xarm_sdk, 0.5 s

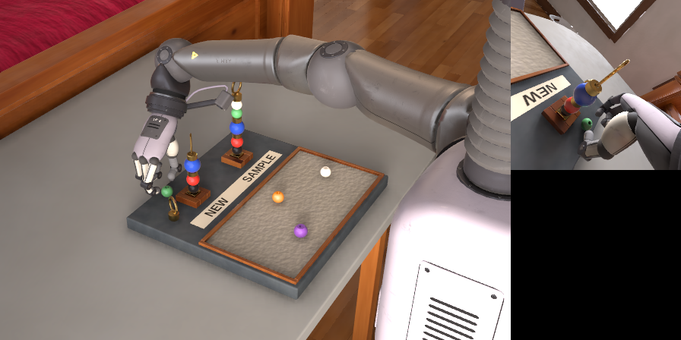R 580 -183 37, -9 -1 -100, -8 100 0, 18, tips 14 18 90, 14 60 92, 5 37 62, -8 34 56. Base. Camera -45 527 713, 44 -70 -57, -84 -54 1
arm.set_servo_cartesian([580.2, -183.5, 36.9, 179.9, -5.0, -175.1])
arm.set_gripper_position(192)
arm.move_thumb(13.7, 17.9, 90.5)
arm.move_index(13.9, 60.5, 91.7)
arm.move_middle(5.3, 36.9, 61.9)
arm.move_ring(-8.5, 33.9, 55.5)
base.move(0.0, 0.0, 0.0)

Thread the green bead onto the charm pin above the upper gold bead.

arm.set_servo_cartesian([576.9, -183.9, 22.0, 180.3, -5.1, -174.8])
arm.set_gripper_position(97)
arm.move_thumb(14.6, 22.0, 90.5)
arm.move_index(15.3, 51.0, 91.8)
arm.move_middle(5.3, 36.6, 61.3)
arm.move_ring(-8.5, 33.9, 55.6)
